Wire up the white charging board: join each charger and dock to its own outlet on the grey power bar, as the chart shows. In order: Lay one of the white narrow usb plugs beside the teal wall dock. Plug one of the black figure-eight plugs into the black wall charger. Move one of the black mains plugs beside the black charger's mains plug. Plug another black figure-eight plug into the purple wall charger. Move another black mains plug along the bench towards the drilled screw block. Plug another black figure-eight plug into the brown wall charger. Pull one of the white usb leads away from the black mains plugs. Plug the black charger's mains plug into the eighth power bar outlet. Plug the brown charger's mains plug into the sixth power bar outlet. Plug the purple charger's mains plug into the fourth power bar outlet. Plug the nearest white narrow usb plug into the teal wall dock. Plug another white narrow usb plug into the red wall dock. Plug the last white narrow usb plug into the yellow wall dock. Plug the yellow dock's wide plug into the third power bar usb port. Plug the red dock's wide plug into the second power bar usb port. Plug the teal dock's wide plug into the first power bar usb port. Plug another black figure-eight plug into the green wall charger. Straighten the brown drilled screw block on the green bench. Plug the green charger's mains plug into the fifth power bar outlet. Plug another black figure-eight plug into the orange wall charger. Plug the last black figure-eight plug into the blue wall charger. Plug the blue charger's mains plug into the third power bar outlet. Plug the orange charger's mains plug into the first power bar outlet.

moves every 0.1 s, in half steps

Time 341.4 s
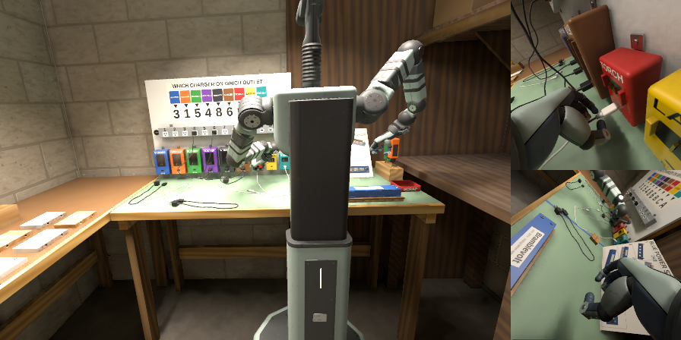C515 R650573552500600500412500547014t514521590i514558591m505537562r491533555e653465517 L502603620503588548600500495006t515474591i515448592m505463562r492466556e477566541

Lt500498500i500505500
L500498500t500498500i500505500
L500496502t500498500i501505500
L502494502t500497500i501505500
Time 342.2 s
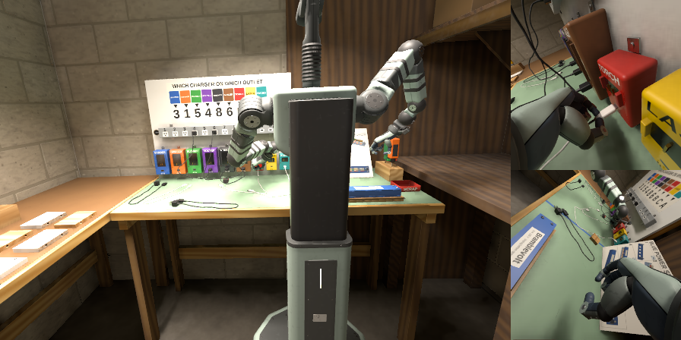C515 R649573552500600500411500547014t514521590i514558591m505537562r491533555e653465517 L503602621502588548600500495000t514469590i516454591m505463562r492466555e478566542

Lt504478484i505522482r500500497
Lm500500497
Lm500500497r500500498
Lt504478484r500500498
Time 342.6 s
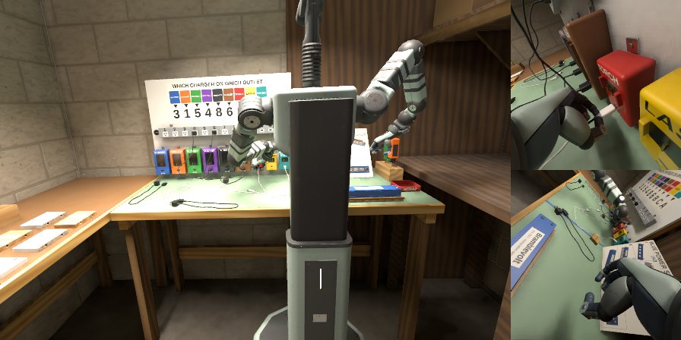C515 R649573552500600500411500547014t514521590i514558591m505537562r491533555e653465517 L503602621502588548600500495000t514468590i516455591m506463558r492466552e478565543

L502496510m500500497r500500498
L505496512
L505494514i506523481m500500498r500500498
L505494516m500500498r500500498
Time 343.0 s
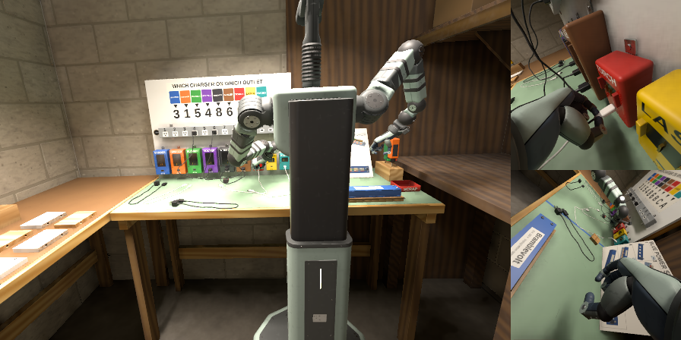C515 R649573552500600500411500547014t514521590i514558591m505537562r491533555e653465517 L503602622502588548600500495000t514468590i516454592m506463556r492466550e479565543

L507494514
hold
Lm500499498r500499499
hold
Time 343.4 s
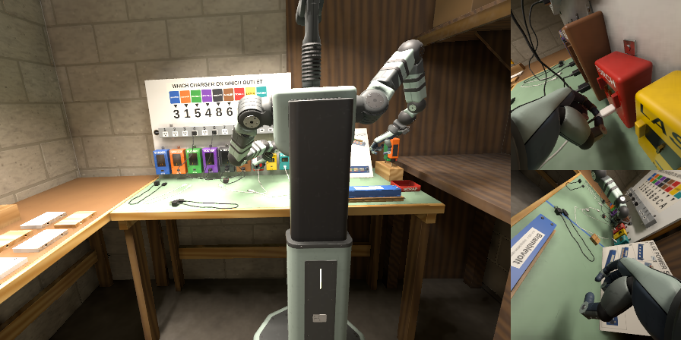C515 R649573552500600500411500547014t514521590i514558591m505537562r491533555e653465518 L503602622502588547600500495000t514468590i516454592m506463554r492466549e479565544

hold
L502498506t504480486i505521484m500500501
L498498500t502491495i502509493m500501504r500501503
Lt500505500i499494499m500502507r500501505
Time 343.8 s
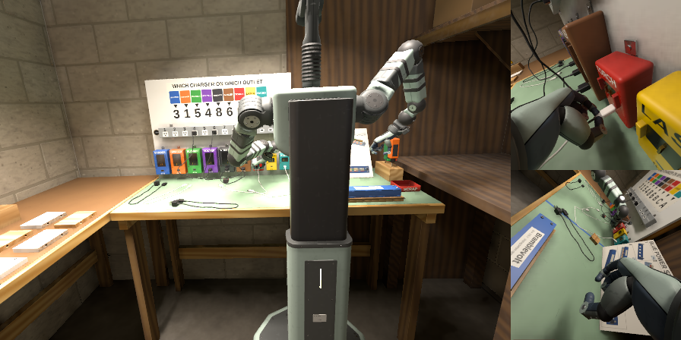C515 R650573552500600500412500547014t514521590i514558591m505537562r491533555e653465517 L503602622503588548600500495000t514468590i516454591m506463555r492466549e478565543

L498496498t500511501i498488500m500501506
L498484490t500513501i498487500m500500505r500500505
L499472480i498489501m500500502
L509462470t500503500i500497500m500500503e493510486
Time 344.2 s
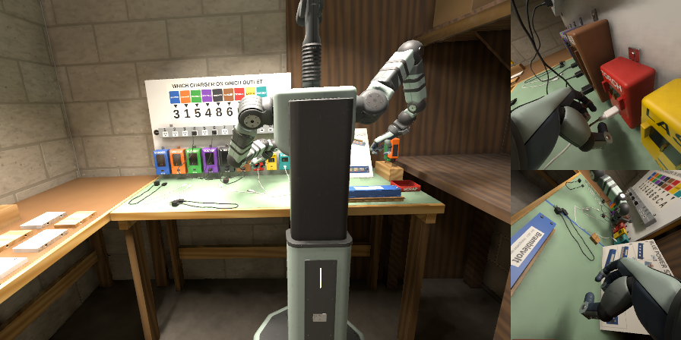C515 R650573553500600500412500547014t514521590i514558591m505537562r491533555e653465517 L503598620503588548600500495016t514480590i514440591m506464560r492466555e478566542

L520460465e496506492
L535468468i500502500e504500502
L543478476t500499500e513496511
L531488487
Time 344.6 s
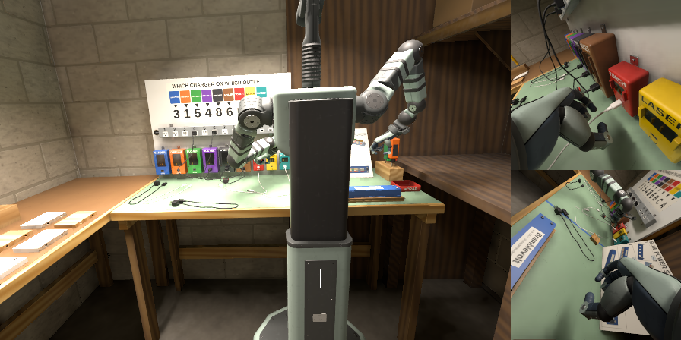C515 R650573552500600500412500547014t514521590i514558591m505537562r491533555e653465517 L511592614503588548600500495014t514479590i514442591m506464562r492466555e478567541

L512496493
hold
hold
hold
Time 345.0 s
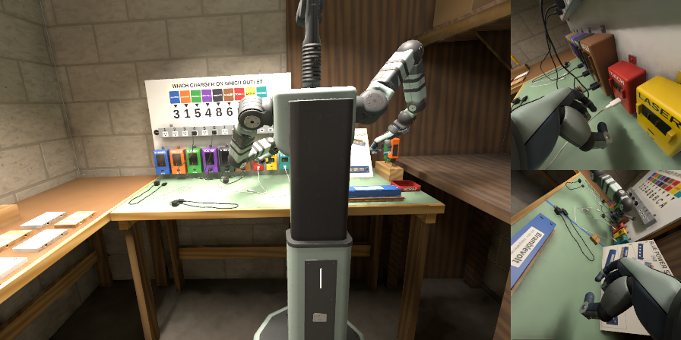C515 R649573552500600500411500547014t514521590i514558591m505537562r491533555e653465517 L511592614503588548600500495014t514479590i514442591m506464562r492466555e479567542

hold
L514488503514508499500t499504500i499496500
L528476505528514499500t499508500i499493500e473474513
L532474497532516501500t498510501i499490500
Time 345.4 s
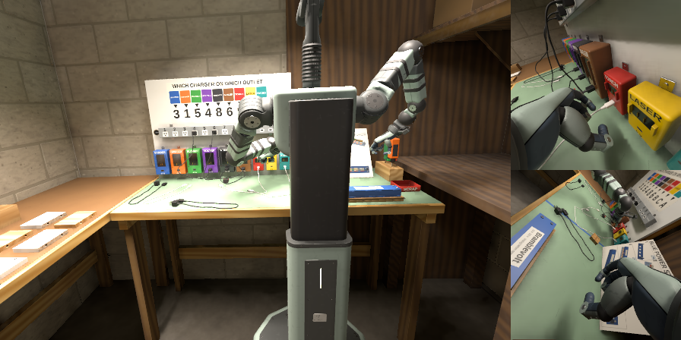C515 R650573552500600500412500547014t514521590i514558591m505537562r491533555e653465517 L516589615506581558599500488021t513484590i514437592m506464562r492466555e476565543

L529482483532516505500t499511503i499489503
L524496467530516509500t499512507i499489507
L514510455529516513500t500512510i500489510
L494528446525516517500t502511511i500492511
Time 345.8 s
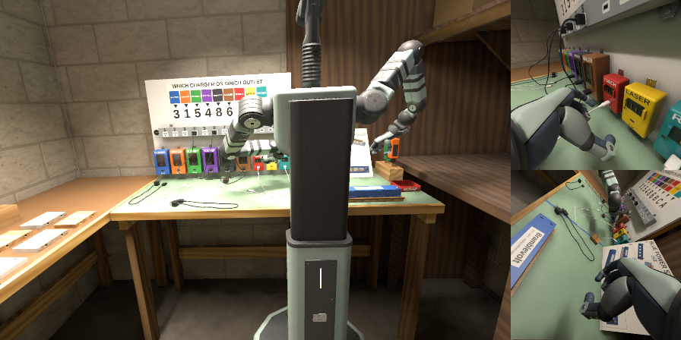C515 R650573552500600500412500547014t514521590i514558591m505537562r491533555e653465517 L520589608509568573597512478043t513498599i512422600m506464562r492466555e470557547

L471542443521516519500t501505507
L445548446517514519500i500498503
L428548453513512519500t499500501
L416540460509508518500t499501500
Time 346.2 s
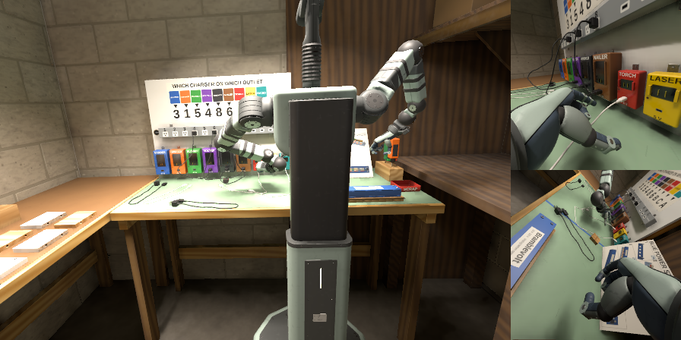C515 R650573552500600500412500547014t514521590i514558591m505537562r491533555e653465517 L511597599508560580592526471048t513502605i512419605m506464562r492466555e463548549

L410534464505504516500
L406526468501502512500
L405522470498502510500e461472486
L403520472494502508500e459468482
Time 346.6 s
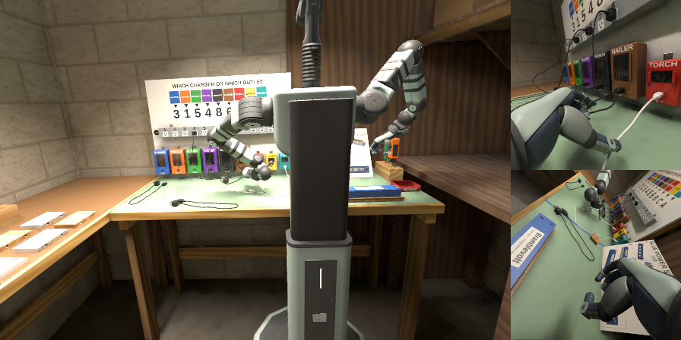C515 R650573552500600500412500547014t514521590i514558591m505537562r491533555e653465517 L489604592504559580588536469049t513503604i512419605m506464562r492466555e455541548

L403522472492502504500
L405516474490500502500
L405512474488498501500
L405506472486496501500
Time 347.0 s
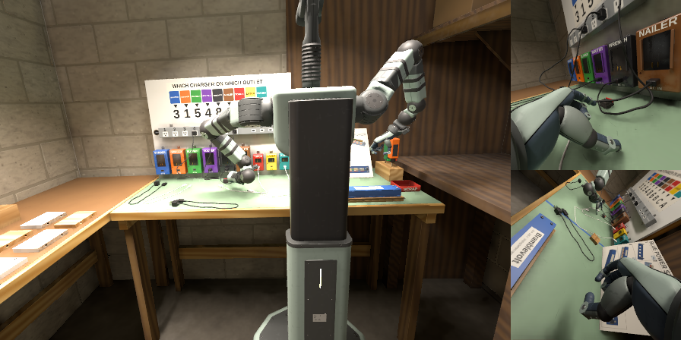C515 R649573552500600500412500547014t514521590i514558591m505537562r491533555e653465517 L469607587504566575587534466049t513503604i512419605m506464562r492466555e449532546

L405502472486494499500
L405496472486494499500
L405490470486492497500
L407486470486490497500
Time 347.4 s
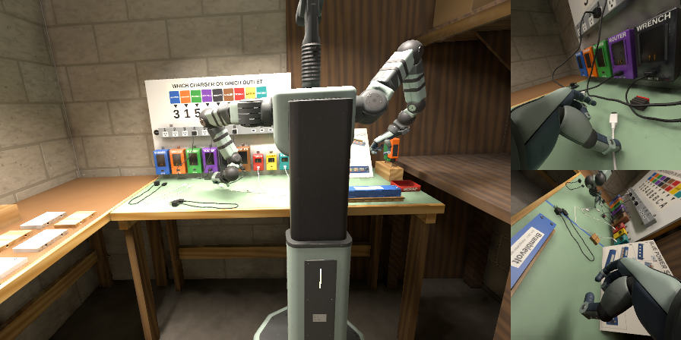C515 R649573552500600500412500547014t514521590i514558591m505537562r491533555e653465517 L449607581502573568590529466049t513503604i512419605m506464562r492466555e449520549

L410482468486488495500
L414476468486486493500e622458576
L414468466486486493500e656482577
L422464468488486493500e657514557
